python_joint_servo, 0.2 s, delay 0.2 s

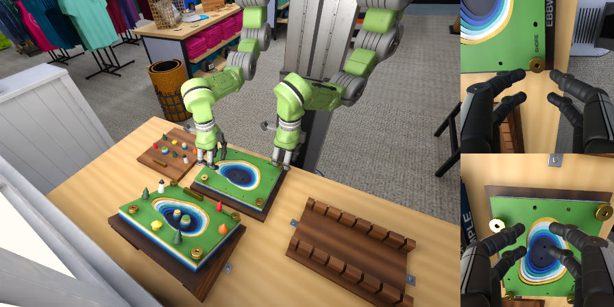R joints -9 -8 70 44 132 134 -48, 520 -120 95, -1 3 -100, -99 -13 0, 31, tips 18 -23 147, 18 24 147, -18 23 146, -18 -24 146. L joints -19 -23 56 85 103 165 122, 407 95 94, 0 3 -100, -100 1 0, 31, tips 18 23 147, 18 -23 147, -18 -23 146, -18 23 147. Torso joints 767. Base. Camera 873 235 622, -55 -44 -71, -54 83 -10
right.servo_j([-0.155, -0.147, 1.223, 0.771, 2.310, 2.339, -0.835])
right.gripper.move(0.031)
right.move_thumb(0.018, -0.023, 0.147)
right.move_index(0.018, 0.024, 0.147)
right.move_middle(-0.018, 0.023, 0.146)
right.move_ring(-0.018, -0.024, 0.146)
left.servo_j([-0.325, -0.396, 0.970, 1.481, 1.797, 2.878, 2.126])
left.gripper.move(0.031)
left.move_thumb(0.018, 0.023, 0.147)
left.move_index(0.018, -0.023, 0.147)
left.move_middle(-0.018, -0.023, 0.146)
left.move_ring(-0.018, 0.023, 0.147)
torso.move(0.767)
base.move(0.000, 0.000, 0.000)

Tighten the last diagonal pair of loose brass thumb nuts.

right.servo_j([-0.149, -0.079, 1.292, 0.564, 2.350, 2.265, -1.648])
right.move_index(0.018, 0.023, 0.147)
right.move_middle(-0.018, 0.023, 0.147)
right.move_ring(-0.018, -0.023, 0.146)
left.move_thumb(0.019, 0.024, 0.147)
left.move_index(0.018, -0.024, 0.147)
